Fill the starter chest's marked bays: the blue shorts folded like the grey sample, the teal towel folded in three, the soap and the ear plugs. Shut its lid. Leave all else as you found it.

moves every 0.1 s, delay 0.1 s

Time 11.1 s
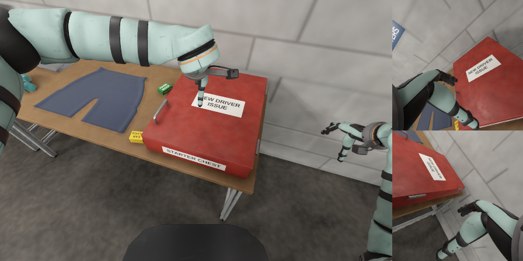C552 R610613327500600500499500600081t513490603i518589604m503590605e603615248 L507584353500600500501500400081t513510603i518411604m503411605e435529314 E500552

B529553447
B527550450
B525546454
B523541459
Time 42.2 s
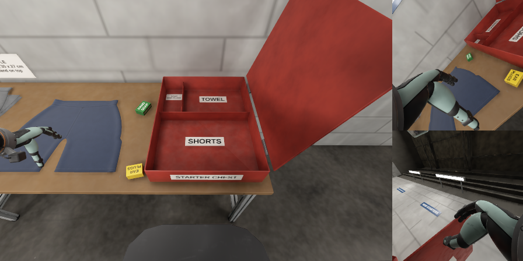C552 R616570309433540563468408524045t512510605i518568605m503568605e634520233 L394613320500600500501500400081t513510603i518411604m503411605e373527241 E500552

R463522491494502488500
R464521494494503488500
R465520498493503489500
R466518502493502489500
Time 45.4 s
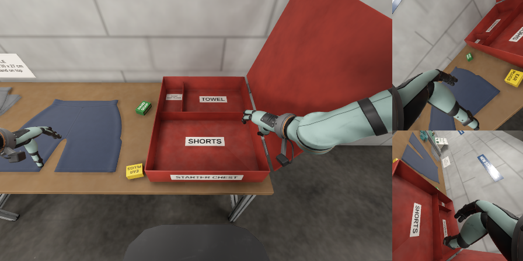C552 R549608340500591542429470564045t512510605i518568605m503568605e614520292 L394613320500600500501500400081t513510603i518411604m503411605e374526240 E500552

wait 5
B500504500
R500499499 B500510500
B500515500
R496498499 B501521500
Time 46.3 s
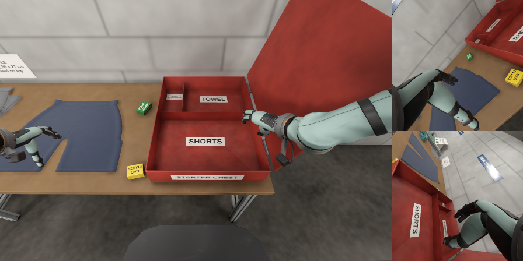C552 R549608340499591542429470564045t512510605i518568605m503568605e611520293 L394612320500600500501500400081t513510603i518411604m503411605e371526240 E500552

B501527500
B501533500
B501538501
B501543501
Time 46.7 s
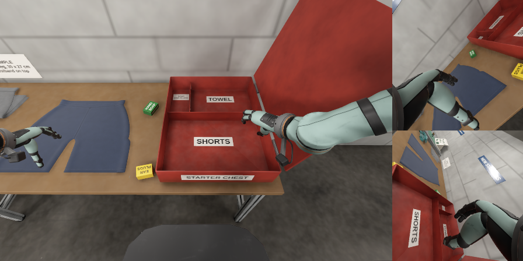C552 R549608340500591542429470564045t512510605i518568605m503568605e611520293 L394612320500600500501500400081t513510603i518411604m503411605e370526240 E500552

B501548500
B502552500
B502555501
B502559501
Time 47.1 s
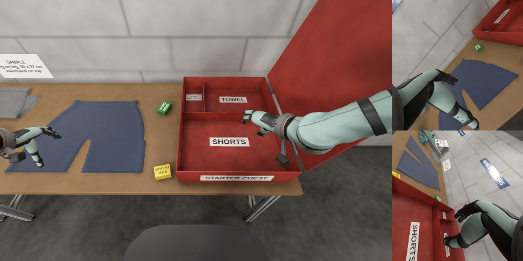C552 R549608340500591542429470564045t512510605i518568605m503568605e610520293 L394612320500600500501500400081t513510603i518411604m503411605e370526240 E500552

B502562500
B502565500
B501567501
B502569501
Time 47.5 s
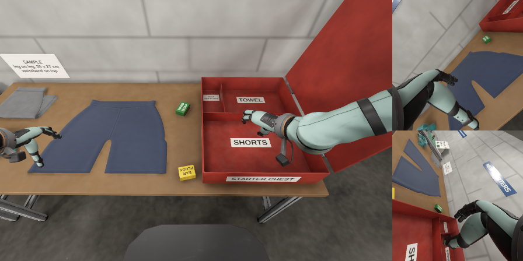C552 R549608340500591542429470564045t512510605i518568605m503568605e610520292 L394613320500600500501500400081t513510603i518411604m503411605e369526240 E500552

B502570500
B502571500
B502572501
B502571501
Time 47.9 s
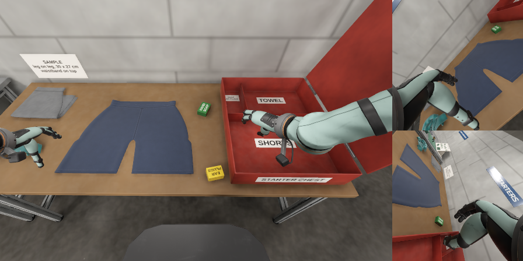C552 R549608340500591542429470564045t512510605i518568605m503568605e610520293 L394613320500600500501500400081t513510603i518411604m503411605e369526240 E500552

B502570500
B502568500
B502566501
B502565501
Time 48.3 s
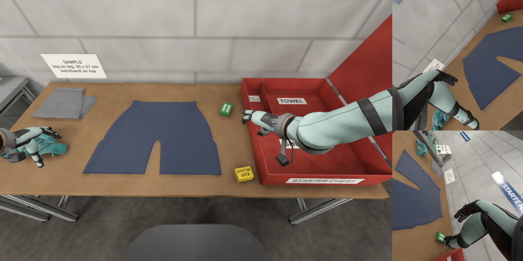C552 R549608340500591542429470564045t512510605i518568605m503568605e611520292 L395613320500600500501500400081t513510603i518411604m503411605e371526240 E500552

B502562500
B501558500
B501554500
B502551500
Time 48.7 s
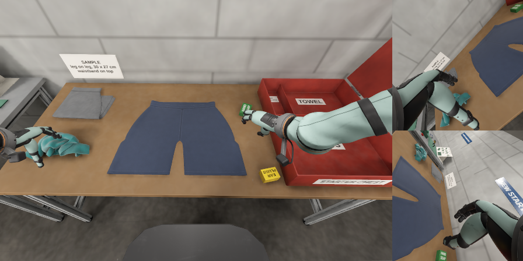C552 R550608340500591542429470564045t512510605i518568605m503568605e612520292 L395613320500600500501500400081t513510603i518411604m503411605e372526240 E500552

B502547501
B501541501
B501536500
B501531500
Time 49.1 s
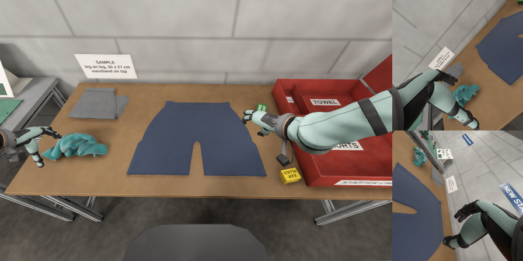C552 R550608340500591542429470564045t512510605i518568605m503568605e613520292 L395613320500600500501500400081t513510603i518411604m503411605e373526240 E500552

B500526500
B500520500
B501514500
B501508500
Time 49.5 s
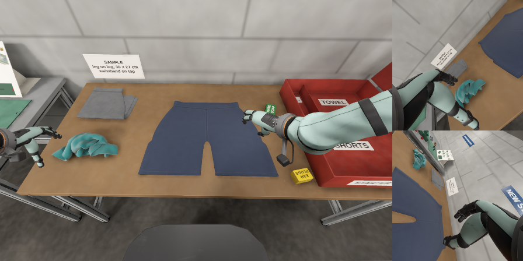C552 R550608340500591542429470564045t512510605i518568605m503568605e615520292 L395613320500600500501500400081t513510603i518411604m503411605e374526240 E500552

hold
hold
hold
hold
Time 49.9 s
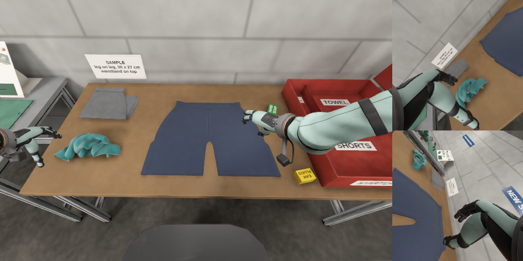C552 R550608340500591542429470564045t512510605i518568605m503568605e614520292 L395613320500600500501500400081t513510603i518411604m503411605e374526240 E500552

hold
hold
hold
hold
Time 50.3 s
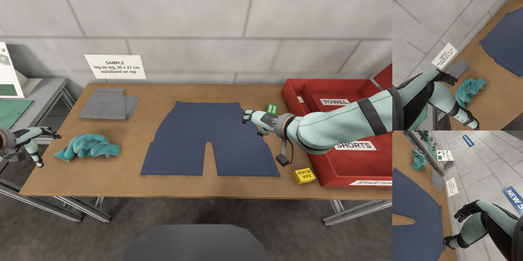C552 R549608340500591542429470564045t512510605i518568605m503568605e614520293 L394613320500600500501500400081t513510603i518411604m503411605e374526240 E500552

hold
hold
hold
R501498499e500500497 L501497499e501503497
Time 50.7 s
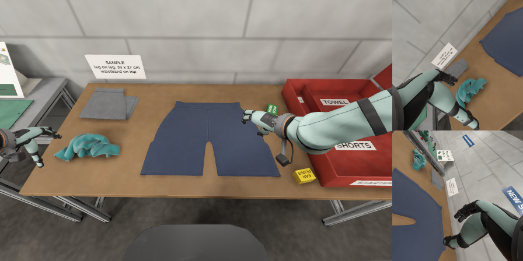C552 R549608340500591542429470564045t512510605i518568605m503568605e614520292 L394613320500600500501500400081t513510603i518411604m503411605e373526240 E500552

R500497499e501501495 Le501506495
Re502504493 L500499498e502510493
Re502503492 Le502510491
Re501504491 Le503513491
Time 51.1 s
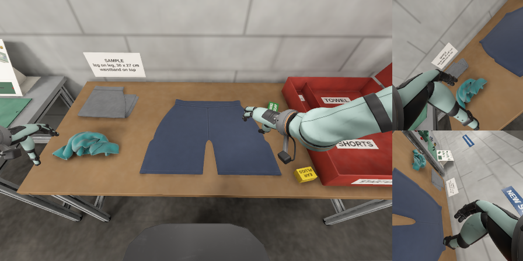C553 R549603339500591542429470564045t512510605i518568605m503568605e615517289 L394608320500600500501500400081t513510603i518411604m503411605e374525237 E500552

Re501504490 Le503513491
Re501505490 Le503513492
R501498499e501504492 Le503511493
R501499499e501504494 L501498499e502509495
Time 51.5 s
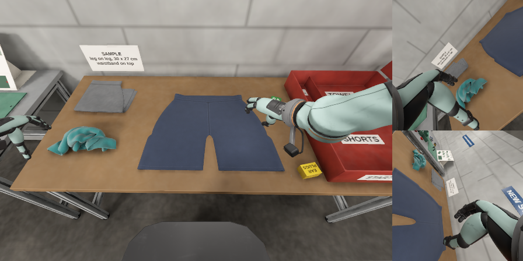C553 R549595338500591542429470564045t512510605i518568605m503568605e615510284 L394599318500600500501500400081t513510603i518411604m503411605e376522232 E500552

Re500503496 L501499499e501506497
Le501503499
hold
hold
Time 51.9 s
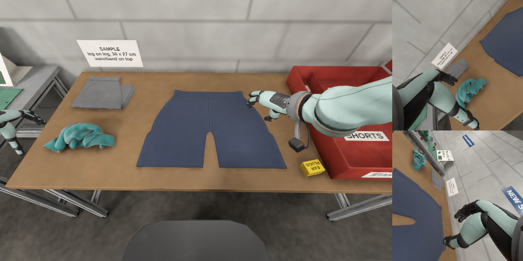C554 R549591337500591542429470564045t512510605i518568605m503568605e615507282 L394596318500600500501500400081t513510603i518411604m503411605e376521230 E500552

hold
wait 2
R498499499500499500500
R490497499500495502500
R477495498499489504500
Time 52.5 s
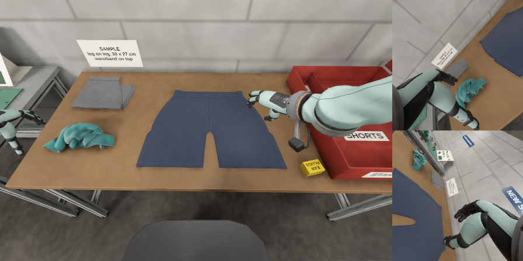C554 R548591337499591542428470562045t512510605i518568605m503568605e615508283 L394596318500600500501500400081t513510603i518411604m503411605e376521230 E500552

R463493496498483505500
R452491492498476505500
R444489486497471506500
R441487480495467505500
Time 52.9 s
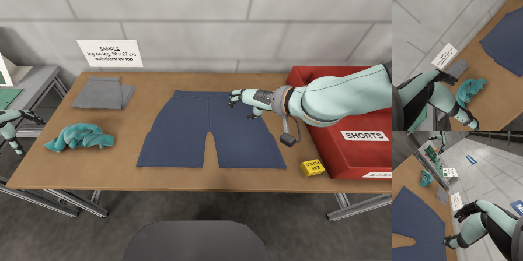C554 R529588335481591536415466540045t512510605i518568605m503568605e610510290 L394596318500600500501500400081t513510603i518411604m503411605e376521230 E500552

R443486473494464503500
R449485469494464500500e485524525
R457484470495465497500e485528525
R468484476498469494500e484533524
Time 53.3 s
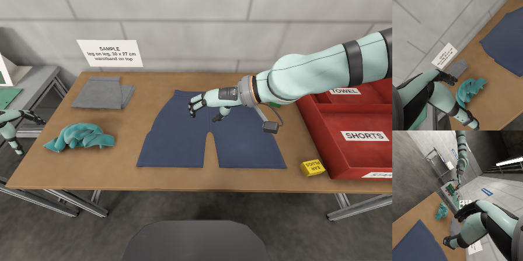C554 R505583322467593513406468494045t512510605i518568605m503568605e602519300 L394596318500600500501500400081t513510603i518411604m503411605e376521230 E500552

R479484485500474492500e484536522
R488484496502480491500e485536519 L501498499
R495484506505487491500e487536516
R502485514506493491500e487534512
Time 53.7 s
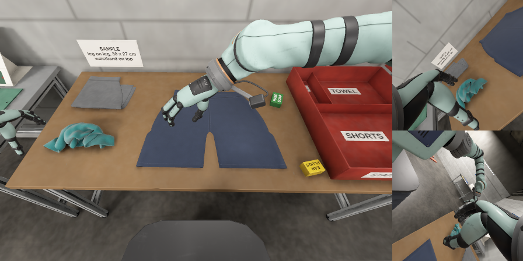C554 R497576318477597504410480461045t512510605i518568605m503568605e596534308 L394596318500600500501500400081t513510603i518411604m503411605e376521230 E500552

R507485519506498492500e488530509
R510487521506502493500e491527506
R511490520505504495500e492523504
R510493517503504496500e493518503
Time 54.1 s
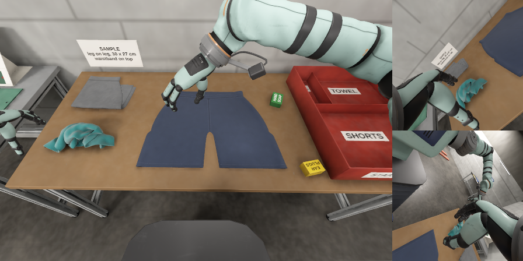C554 R500571327488599512409494458045t512510605i518568605m503568605e592546311 L394596317500600500501500400081t513510603i518411604m503411605e376521230 E500552

R508495511502503497500e495511502
R505497505e497507501
Re500501500
hold
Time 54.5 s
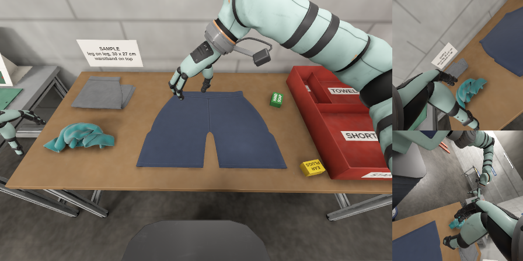C554 R502569332492599515408498462045t512510605i518568605m503568605e591549311 L394596317500600500501500400081t513510603i518411604m503411605e376521230 E500552

hold
R501499499501500500500
hold
L501498500500498499500
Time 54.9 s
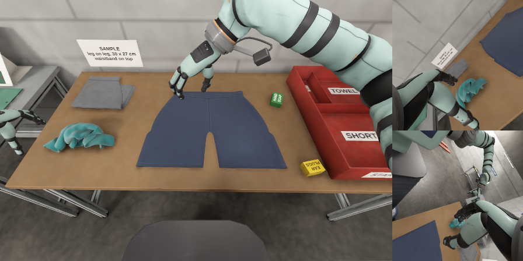C554 R502569332492598515408498462045t512510605i518568605m503568605e591548311 L394596317500600500501500400081t513510603i518411604m503411605e376521230 E500552

L502498503500496497500
L503497507501493494500
L503496510501488491500
L503495513501485488500
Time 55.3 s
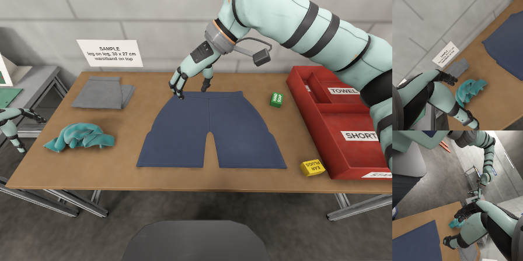C554 R502569332492598516408498462045t512510605i518568605m503568605e591548311 L395596320507600501510500401081t513510603i518411604m503411605e376521232 E500552

L504495517501482485500
L504494520501478482500
L505492524501475480500
L505491527501472477500
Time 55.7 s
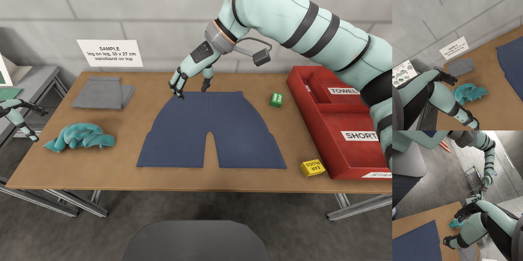C554 R502569332492598516408498462045t512510605i518568605m503568605e591548311 L397594329531595508539495408081t513510603i518411604m503411605e374524238 E500552

L505490530502470474500
L505488533502467472500
L505487535501465470500
L505486537500464468500
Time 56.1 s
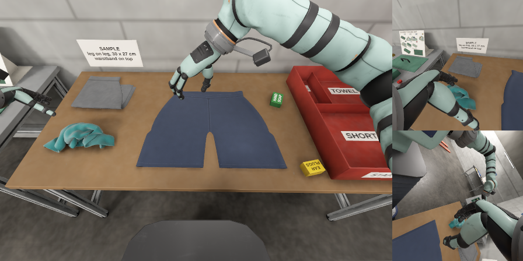C554 R502569332492598516408498462045t512510605i518568605m503568605e591548311 L400589344558576531571472435081t513510603i518411604m503411605e374527248 E500552

L505486538500462465500
L505486538499460463500e504507528
L505487538498459462500e506506530
L505487537498459461500e508506531
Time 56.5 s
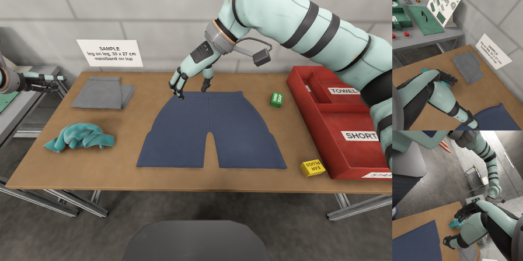C554 R502569332492598516408498462045t512510605i518568605m503568605e591548311 L402583363562542566569430480081t513510603i518411604m503411605e376531260 E500552

L506489534497459460500
L508490532496458459500
L509491530495458459500
L511493527494460458500e514504528
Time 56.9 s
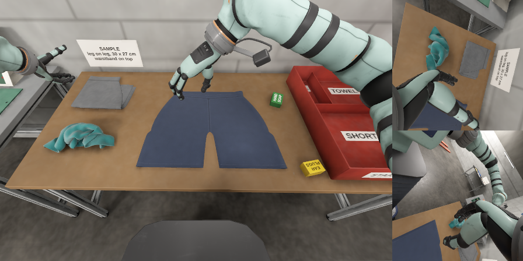C554 R502569332492598516408498462045t512510605i518568605m503568605e591548311 L403578379527518595515402514081t513510603i518411604m503411605e380535273 E500552

L514495523493461458500
L517496520492462460500
L521496518491463460500
L523497516491465461500e518504524
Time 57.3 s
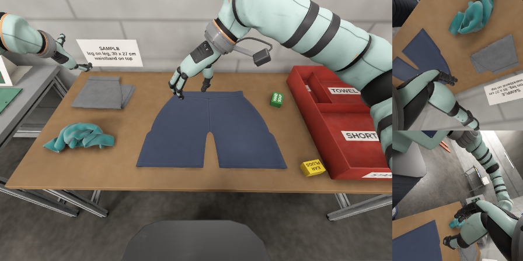C554 R502569331492598516408498462045t512510605i518568605m503568605e591548311 L407577390482527595446417513081t513510603i518411604m503411605e386537284 E500552

L524498513491467463500e518501522
L526498511490469465500
L528497509490471467500
L527497507490474470500
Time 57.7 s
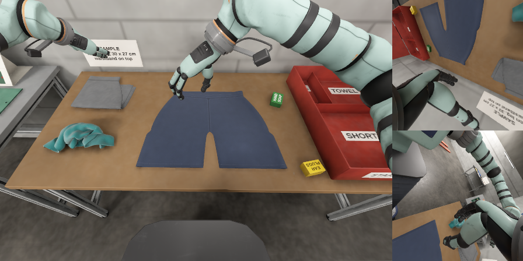C554 R502569331492598516408498462045t512510605i518568605m503568605e591548311 L417578396462556573410460484081t513510603i518411604m503411605e394538293 E500552

L526495507491477472500
L524495506491479475500
L522496504492482478500
L520496503493484481500
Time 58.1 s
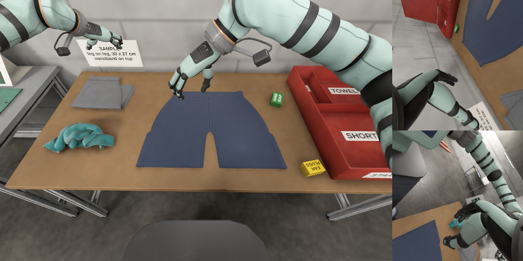C554 R502569331492598516408498462045t512510605i518568605m503568605e591548311 L428577398469580551411493456081t513510603i518411604m503411605e400539298 E500552

L516496502494487485500e511498508
L513496501496491489500
L510496500498494492500
L506497499498496495500
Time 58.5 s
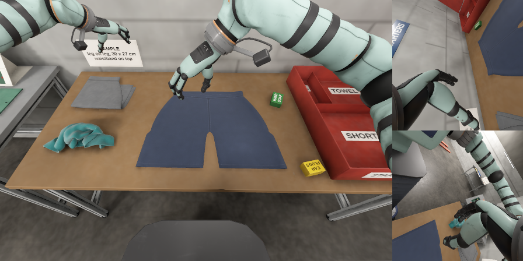C554 R502569331492598516408498462045t512510605i518568605m503568605e591548311 L435577400479590539420507440081t513510603i518411604m503411605e403538300 E500552

hold
hold
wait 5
L501499498
R501502499e499505501 L501503498e501506501
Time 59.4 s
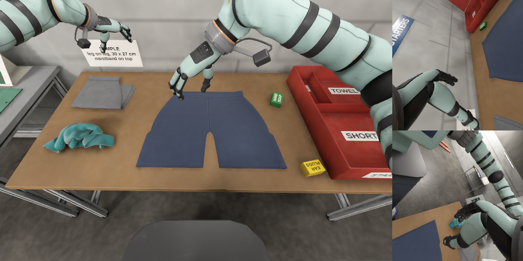C554 R502569331492598515408498462045t512510605i518568605m503568605e591548311 L436577400481591537422509438081t513510603i518411604m503411605e403538301 E500552

R501507499e499509502 L500507498e500511502
R501512499e500513502 L500512499e500516502
R501515499e500516503 L501515499e499519503
R501519499e500520504 L501518499e499522503
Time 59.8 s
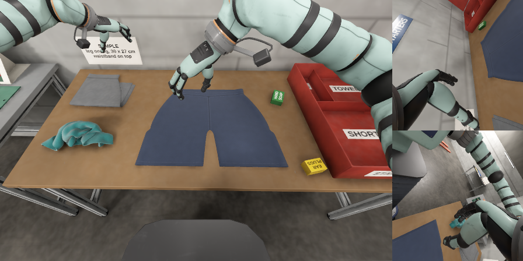C554 R502570330492598516408498462045t512510605i518568605m503568605e591549311 L436577399481591537422509439081t513510603i518411604m503411605e402540300 E500552

R501523499499500500500e500524504 L501523499e498526503
R501522499e500522504 L501522499e498524503
R501519499e501521504 L501519499e498522503
R501517499e500520505 L501517498e498522504
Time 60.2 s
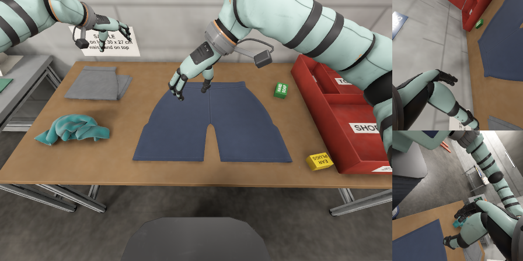C556 R502571327492599514408498462045t512510605i518568605m503568605e592550309 L436579396481591537422508438081t513510603i518411604m503411605e401541298 E500552

R501518499e500520505 L501517498e498522504
R501517499e500520505 L501517499e498521504
R500518499e500520506 L501518499e498521504
R500520499e501522506 L501519499499500500500e497523504
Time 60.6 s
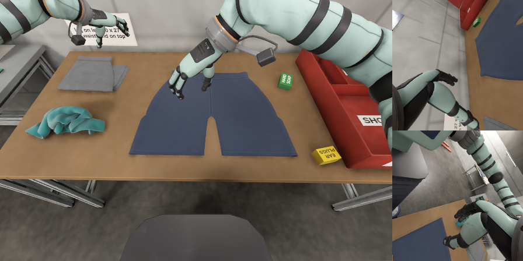C557 R502570324492599515408498462045t512510605i518568605m503568605e592549308 L436578392481591537422509438081t513510603i518411604m503411605e399541295 E500552

R501520499e501523506 L500520499e497525505
R501519499e501522506 L500519499e497524504
R501518499e500520506 L501518498e497522504
R501517498e500520506 L501517498e497522504
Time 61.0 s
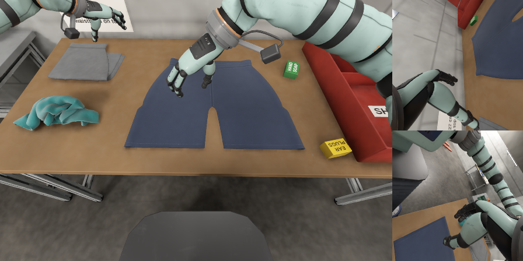C559 R502569320492599515408498462045t512510605i518568605m503568605e593547305 L436577388481591536422508438081t513510603i518411604m503411605e397539292 E500552

R501517498e500520507 L501517498e497522504
R501517499e500521508 L501517499e497523505
R501519499e500522508 L501519499e497525505
R501519499e500521508 L501518499e497524505
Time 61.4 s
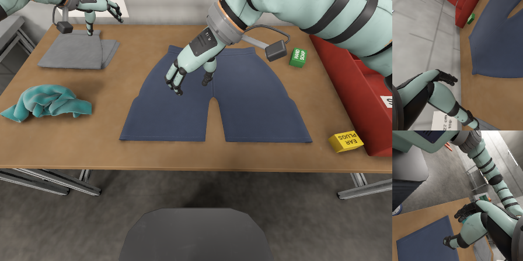C562 R502567314492599515408498462045t512510605i518568605m503568605e594547304 L436576383481591536422508438081t513510603i518411604m503411605e394540288 E500552

R500519499e500521508 L500518499e496523505
R500519499e500522509 L501519498e496525505
R501518499e500522509 L501518499e496526505
R501519499e501523509 L501519499e497527506
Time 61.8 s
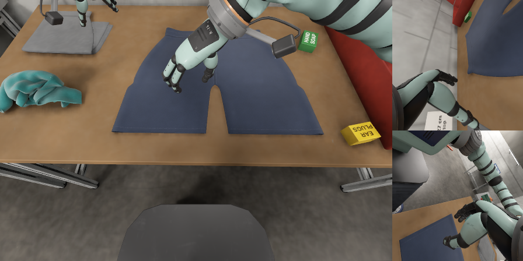C565 R502565309492599515408498462045t512510605i518568605m503568605e595545301 L436573377481591537422508438081t513510603i518411604m503411605e392539283 E500552

R501519499e500522509 L501518499e496526505
R501519498e500522509 L501518498e496527506
R501518498e500522510 L500517498e496527506
R500518498e500522511 L500518498e496529506
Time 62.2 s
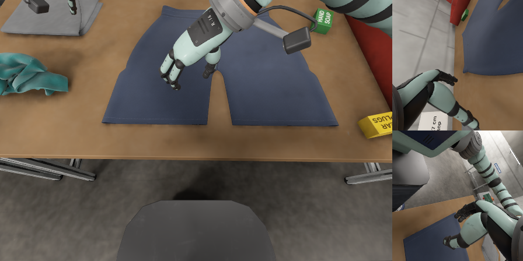C568 R503562302492599515408498462045t512510605i518568605m503568605e595542298 L436570370481591536422508438081t513510603i518411604m503411605e389538277 E500552

R500518499e500522511 L501517499e496530506
R501515498e500520511 L501514499e497528507
R501510498e499516510 L501509498501500500500e497524506
R501505498e499510506 L501503497e498519504
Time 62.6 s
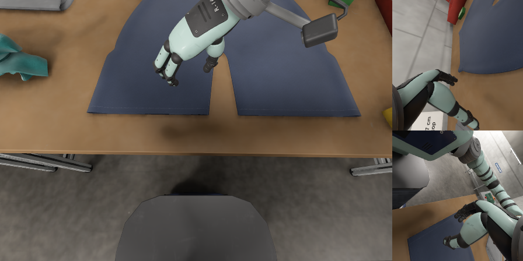C572 R503556294492599515408498462045t512510605i518568605m503568605e595536295 L436564362481591537422508438081t513510603i518411604m503411605e387536271 E500552

R501501497501500500500 Le501511504
L501497497
R501500498
L501501500
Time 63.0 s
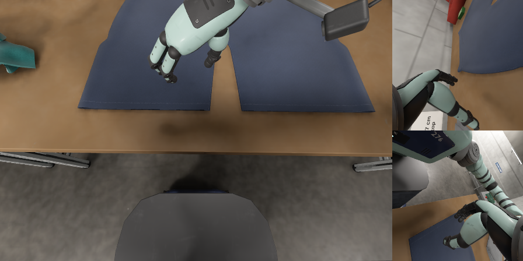C573 R503553291492598516408499462045t512510605i518568605m503568605e595533294 L436560360481591538422509438081t513510603i518411604m503411605e386535270 E500552

L500502501500500500500
hold
E511491
L501499498 E535472
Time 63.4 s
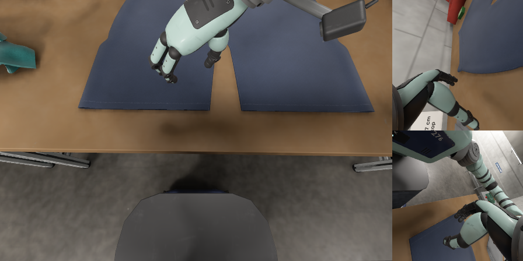C573 R503554291492598516407498462045t512510605i518568605m503568605e596533294 L436561360481591537422509439081t513510603i518411604m503411605e386535270 E500552

E565449
L501499499 E586433
E587433
E565450
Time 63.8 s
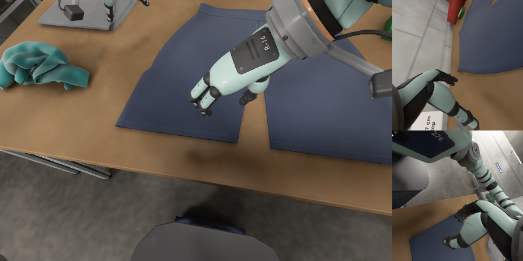C559 R518557286496598517401498487045t512510605i518568605m503568605e608537265 L471565369491591541409509461081t513510603i518411604m503411605e400539295 E516539

hold
hold
hold
hold
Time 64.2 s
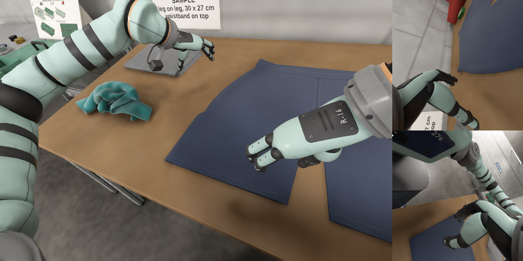C550 R527560281499598518400498503045t512510605i518568605m503568605e613540246 L494568371498591542403509476081t513510603i518411604m503411605e412542309 E526532

hold
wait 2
B501499496
B503495485
B505490470
